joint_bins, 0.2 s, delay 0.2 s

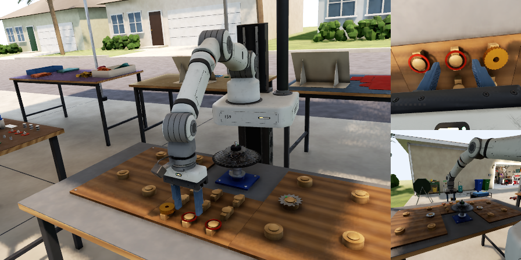R joints -3 68 54 0 58 14, 779 37 49, 0 1 -100, -20 -98 -1, 57. Torso joints 578. Base. Camera 1446 383 514, -86 -40 -32, -39 92 -9

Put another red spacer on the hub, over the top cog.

128 132 125 128 126 128 133 128 128 128 128
